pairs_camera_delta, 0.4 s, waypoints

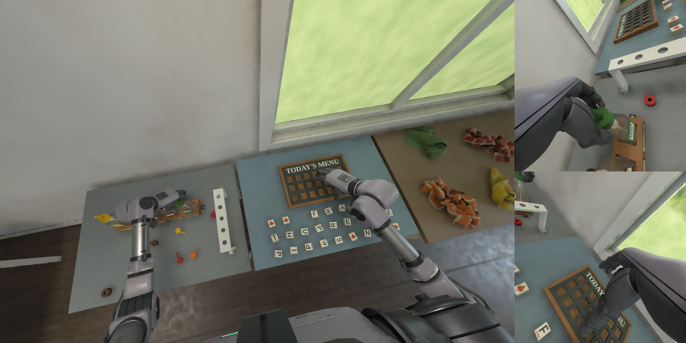R 285 69 721, 0 36 93, -60 -75 29, 96, tips 15 -12 123, 26 105 124, 5 106 125, -16 106 122, -40 102 103. L -375 150 835, 0 38 93, -66 70 -28, 43, tips 15 -18 124, 23 -76 126, 5 -76 125, -11 -40 65, -27 -38 58. Base. Camera 1789, 0 -36 -93

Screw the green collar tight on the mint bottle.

R: position x=+0 y=+0 z=+0 rotation rx=+0.2 ry=-0.6 rz=+0.0 thumb thumb_x=+0 thumb_y=+0 thumb_z=+0 index index_x=+0 index_y=+0 index_z=+0 ring ring_x=+0 ring_y=+0 ring_z=+0 | L: position x=+1 y=-1 z=-1 rotation rx=+0.9 ry=-19.8 rz=-49.9 thumb thumb_x=+0 thumb_y=+1 thumb_z=+0 index index_x=+0 index_y=+0 index_z=+0 middle middle_x=+0 middle_y=-1 middle_z=+0 ring ring_x=+0 ring_y=+0 ring_z=+1 little little_x=+0 little_y=+1 little_z=+1 | base forward=+0 left=+0 turn_left=+0.0
